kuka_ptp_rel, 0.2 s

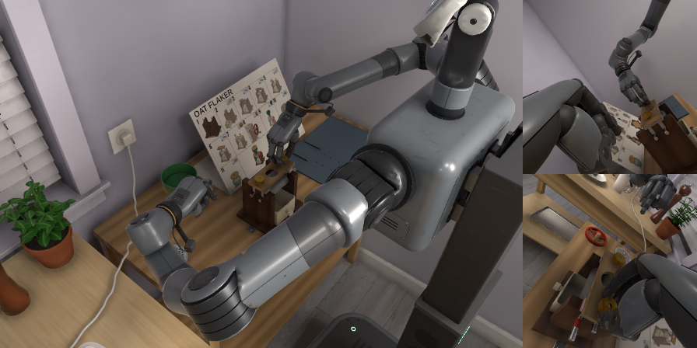R joints 53 61 -68 120 85 -49 -24, 463 -46 191, 0 -1 -100, 5 100 -1, 17, tips 16 31 122, 25 64 124, 6 65 124, -13 40 58. L joints 11 84 -47 98 -3 57 55, 459 241 245, 16 -65 -74, -18 72 -67, 0, tips 23 -44 80, 24 -48 124, 6 -44 75, -13 -40 67. Torso joints 755. Base. Camera -180 725 1090, 50 -52 -69, -72 -69 0

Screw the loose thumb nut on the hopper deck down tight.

R: PTP_REL {A1 -7.92, A2 0.00, A3 2.02, A4 5.42, A5 -24.69, A6 -0.43, A7 30.45}
R: GRIP(2.2)
R: SET_thumb({thumb_x -0.6, thumb_y -5.4, thumb_z 3.1})
R: SET_index({index_x 0.0, index_y 2.9, index_z 1.0})
R: SET_middle({middle_x 0.0, middle_y 3.6, middle_z 1.0})
L: PTP_REL {A1 -0.04, A2 -0.16, A3 -0.09, A4 -0.16, A5 -0.05, A6 0.06, A7 -0.15}
SET_torso({t1 1.6})
